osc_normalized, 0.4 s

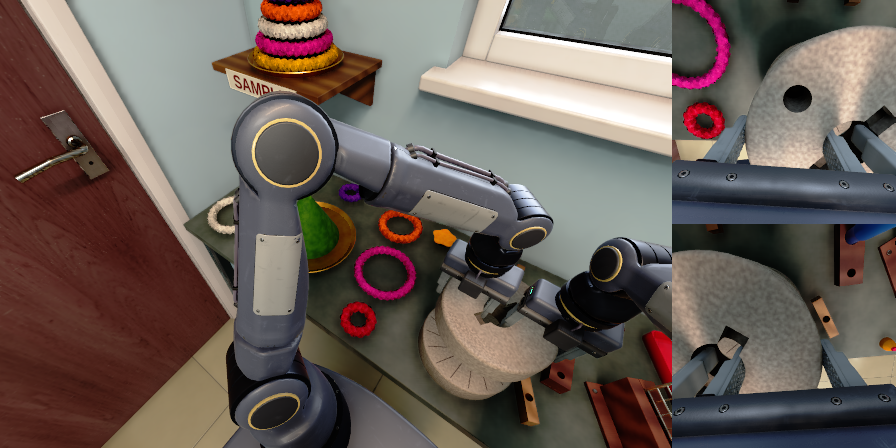R 386 -108 193, 0 4 -100, -1 -100 -4, 74. L 386 16 192, 0 -3 -100, -1 -100 3, 74. Base. Camera 36 48 689, 53 41 -74, 62 -79 0

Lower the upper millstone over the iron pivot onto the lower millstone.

[-0.005, 0.007, -0.161, 0.000, 0.000, 0.000, -0.18, -0.008, 0.006, -0.162, 0.000, 0.000, 0.000, -0.18, 0.000, 0.000, 0.000]
